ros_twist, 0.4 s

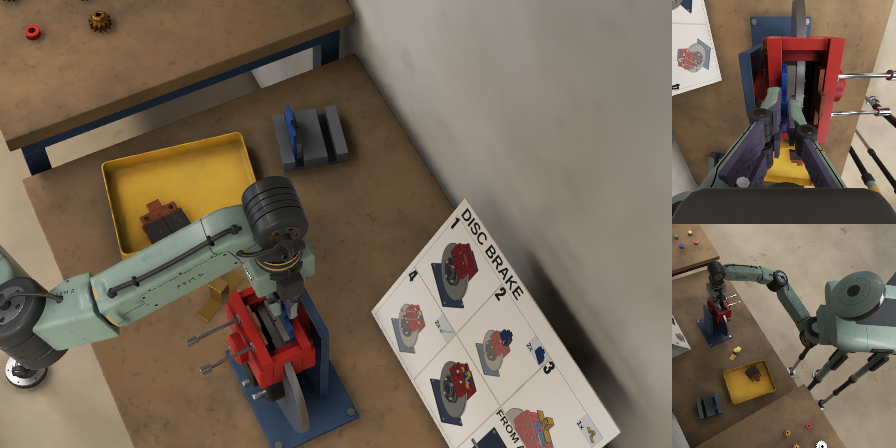R 762 -150 311, 0 0 -100, -87 -50 -1, 5. Base. Camera 857 -844 1722, -2 51 -86, 100 6 2

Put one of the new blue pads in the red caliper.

twist: {linear: {x: 0.000, y: -0.002, z: -0.031}, angular: {x: 0.00, y: 0.00, z: 0.00}}
gripper: {position: 0.000}
cmd_vel: {linear: {x: 0.000, y: 0.000}, angular: {z: 0.000}}
